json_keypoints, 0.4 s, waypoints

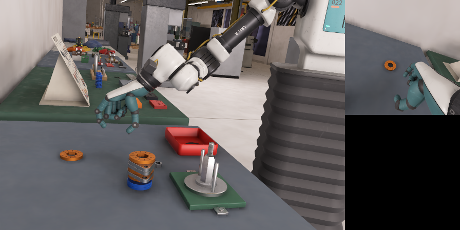R 398 -572 71, 18 -1 -98, 3 -100 1, 36, tips 15 11 118, 15 81 115, 6 44 74, -10 40 65, -21 39 59. Base. Camera 1173 -292 333, -95 -17 -25, -20 97 11
{"arm": {"points": [377.0, -571.0, 189.2, 397.5, -544.0, 70.7, 399.4, -600.0, 71.5], "thumb": [15.5, 11.1, 117.6], "index": [15.5, 80.7, 115.2], "middle": [5.9, 43.7, 73.5], "ring": [-9.9, 40.2, 65.5], "little": [-21.0, 39.2, 58.9]}, "base": [0.0, 0.0, 0.000]}

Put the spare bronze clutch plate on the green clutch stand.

{"arm": {"points": [427.3, -648.9, 162.3, 462.6, -623.5, 46.5, 456.9, -683.0, 47.1], "thumb": [15.6, 9.7, 114.2], "index": [15.2, 84.0, 115.6], "middle": [5.9, 42.9, 74.6], "ring": [-10.7, 40.2, 65.9], "little": [-21.5, 39.2, 59.3]}}
